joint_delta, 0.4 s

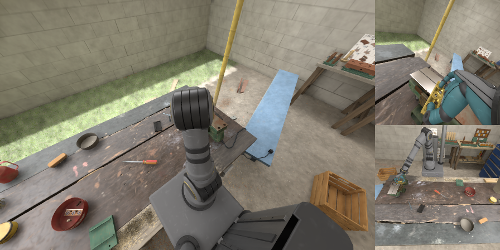R joints 1 15 -39 126 -46 8 95, 399 -289 983, 30 5 -95, 15 -99 -1, 26, tips 15 13 91, 13 66 91, 6 37 53. Torso joints 593. Base. Head -38 52. Camera -1 112 1559, 49 -39 -78, -62 -78 0

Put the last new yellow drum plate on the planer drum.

R540595454474499475594485t499506499i501494499m500500500 B500500500 E500500
